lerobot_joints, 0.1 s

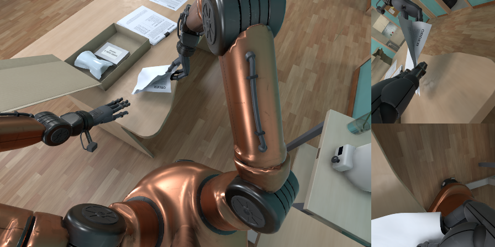R joints -26 46 -35 90 -153 -60 -84, 513 -82 881, 15 79 -59, -39 -50 -77, 0, tips 12 30 105, 17 42 105, 3 39 106, -10 38 102. L joints 50 27 36 138 -71 -9 -1, 383 159 833, 9 -10 -99, -66 74 -14, 24, tips 46 -87 62, 22 -120 81, 4 -127 89, -15 -123 81. Torso joints 32. Camera 41 -16 1401, 43 -12 -90, -26 -97 0
{"right_j1.pos": -25.5, "right_j2.pos": 45.8, "right_j3.pos": -35.0, "right_j4.pos": 90.3, "right_j5.pos": -152.7, "right_j6.pos": -60.0, "right_j7.pos": -84.0, "right_grip.pos": 0, "right_thumb_x.pos": 12.2, "right_thumb_y.pos": 29.7, "right_thumb_z.pos": 105.4, "right_index_x.pos": 16.6, "right_index_y.pos": 41.8, "right_index_z.pos": 105.3, "right_middle_x.pos": 3.3, "right_middle_y.pos": 38.8, "right_middle_z.pos": 105.7, "right_ring_x.pos": -10.5, "right_ring_y.pos": 38.3, "right_ring_z.pos": 102.5, "left_j1.pos": 50.2, "left_j2.pos": 26.9, "left_j3.pos": 35.9, "left_j4.pos": 138.0, "left_j5.pos": -71.1, "left_j6.pos": -8.6, "left_j7.pos": -1.4, "left_grip.pos": 29, "left_thumb_x.pos": 46.3, "left_thumb_y.pos": -87.3, "left_thumb_z.pos": 62.2, "left_index_x.pos": 22.3, "left_index_y.pos": -120.3, "left_index_z.pos": 81.0, "left_middle_x.pos": 3.7, "left_middle_y.pos": -126.6, "left_middle_z.pos": 88.6, "left_ring_x.pos": -14.9, "left_ring_y.pos": -123.0, "left_ring_z.pos": 80.6, "t1.pos": 32.5}

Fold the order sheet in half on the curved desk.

{"right_j1.pos": -28.7, "right_j2.pos": 47.5, "right_j3.pos": -38.9, "right_j4.pos": 88.5, "right_j5.pos": -151.0, "right_j6.pos": -63.5, "right_j7.pos": -80.3, "right_grip.pos": 1, "right_thumb_x.pos": 13.5, "right_thumb_y.pos": 45.5, "right_thumb_z.pos": 99.9, "right_index_x.pos": 16.3, "right_index_y.pos": 33.2, "right_index_z.pos": 102.4, "right_middle_x.pos": 3.8, "right_middle_y.pos": 34.3, "right_middle_z.pos": 103.5, "right_ring_x.pos": -10.4, "right_ring_y.pos": 38.8, "right_ring_z.pos": 102.4, "left_j1.pos": 50.3, "left_j2.pos": 27.0, "left_j3.pos": 35.7, "left_j4.pos": 137.9, "left_j5.pos": -71.2, "left_j6.pos": -8.8, "left_j7.pos": -1.6, "left_grip.pos": 29, "left_thumb_x.pos": 46.1, "left_thumb_y.pos": -87.4, "left_thumb_z.pos": 62.2, "left_index_x.pos": 22.3, "left_index_y.pos": -120.3, "left_index_z.pos": 81.7, "left_middle_x.pos": 3.8, "left_middle_y.pos": -129.4, "left_middle_z.pos": 84.8, "left_ring_x.pos": -14.8, "left_ring_y.pos": -122.7, "left_ring_z.pos": 81.3, "t1.pos": 33.2}
